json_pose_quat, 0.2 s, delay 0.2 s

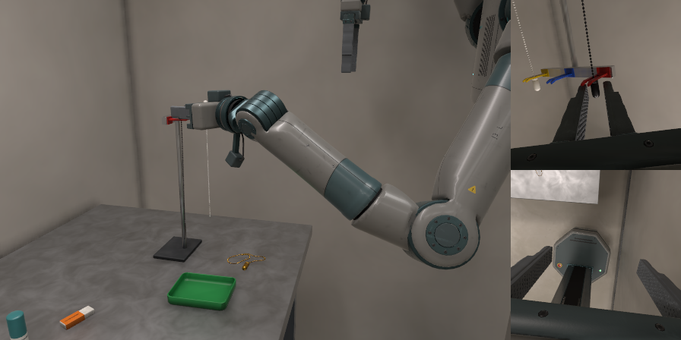R 435 -78 480, 0 0 -100, 0 -100 0, 128. L 755 282 390, 87 -48 -5, 48 88 0, 24. Camera 324 1029 491, 32 -91 -27, -94 -33 0
{"right": {"position": [0.435, -0.078, 0.480], "rotation": [0.001, 1.000, -0.001, 0.000], "gripper": 0.128}, "left": {"position": [0.755, 0.282, 0.390], "rotation": [0.667, 0.180, 0.702, -0.173], "gripper": 0.024}}

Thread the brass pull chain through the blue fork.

{"right": {"rotation": [0.000, 1.000, -0.001, 0.000]}, "left": {"position": [0.751, 0.284, 0.392], "rotation": [0.667, 0.181, 0.702, -0.172]}}
